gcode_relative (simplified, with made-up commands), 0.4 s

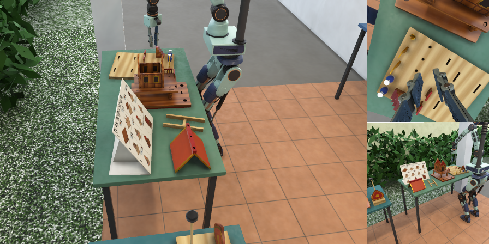R 452 47 970, -1 0 -100, 80 60 -1, 26. Base. Camera 590 1979 1903, -14 -76 -63, -99 15 4

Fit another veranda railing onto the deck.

G91 G1 X35.2 Y-84.8 Z-55.8 A0.1 B-0.2 C-27.4 S26.2
